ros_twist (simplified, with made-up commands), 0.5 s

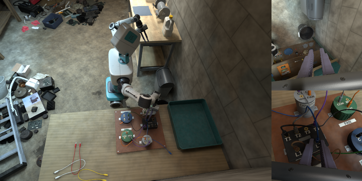R 254 -450 94, -31 -53 -79, -86 51 0, 20. L 353 364 321, 45 -36 -82, 89 18 41, 20. Base. Camera 10 -908 1411, 11 51 -86, 99 -12 6

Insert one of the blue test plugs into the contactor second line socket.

right_twist: {linear: {x: 0.058, y: 0.094, z: 0.171}, angular: {x: 0.01, y: -0.10, z: -0.07}}
right_gripper: {position: 0.020}
left_twist: {linear: {x: 0.000, y: 0.000, z: 0.000}, angular: {x: 0.00, y: 0.00, z: 0.00}}
left_gripper: {position: 0.020}
cmd_vel: {linear: {x: 0.000, y: 0.000}, angular: {z: 0.000}}
